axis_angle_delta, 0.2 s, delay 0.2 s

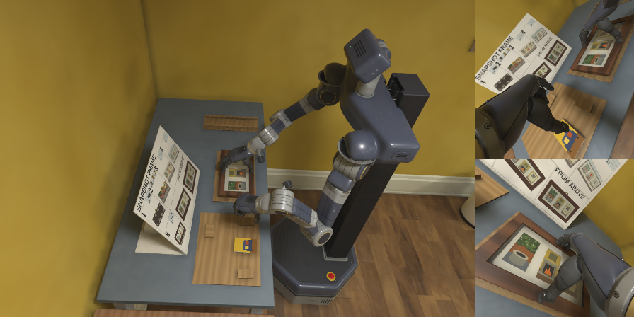R 454 -16 840, 2 0 -100, 100 0 2, 96, tips 15 -19 119, 21 110 122, 4 112 120, -13 112 119, -29 110 98. L 421 272 928, 8 -6 -99, -82 57 -10, 57, tips 15 3 125, 15 -96 126, 6 -44 74, -10 -40 66, -21 -39 59. Base. Camera 480 992 1951, -2 -70 -72, -100 -2 4

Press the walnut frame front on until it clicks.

right position: -0.2 -1.4 2.7; rotation: -0.60 0.78 0.18 0.6; thumb: -0.1 -0.3 -0.1; index: 0.0 0.8 -0.6; middle: 0.0 0.8 -0.4; ring: 0.0 0.9 -0.6; little: 0.0 0.7 -0.6
left position: 0.2 0.0 -0.1; rotation: 0.52 0.85 0.06 0.1; gripper: 5.7; thumb: 0.0 0.0 0.0; index: 0.0 0.0 0.0; middle: -0.1 0.0 0.0; ring: 0.0 0.0 0.0; little: 0.0 0.0 0.0
base: 0.0 0.0 0.0
